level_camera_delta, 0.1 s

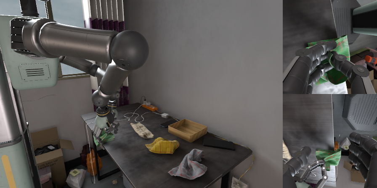R -191 391 737, -2 94 33, -83 17 -54, 71, tips 0 -45 145, 23 44 147, 0 44 146, -23 44 147. L -237 455 917, -21 94 -26, -92 -28 -26, 0, tips 0 6 145, 23 3 145, 0 -9 149, -23 2 145. Base. Camera 1255, -1 23 97, 100 4 0

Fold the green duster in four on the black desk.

R500500500500500500501t500500500i500500500m500500500r500500500 L510510503503492508500t500494497i500499500m500510496 B500500500
